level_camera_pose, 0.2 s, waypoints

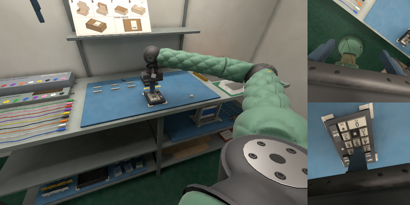R -8 405 649, 0 100 0, -95 0 -32, 0. L -351 26 375, 0 100 0, 77 0 64, 110. Base. Camera 462, 0 60 80, 100 0 0
R498601412500600500405500468000 L412506344500600500577500564110 B500500500

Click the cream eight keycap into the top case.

R498605412500600500405500469000 L412507344500600500577500564110 B499500500
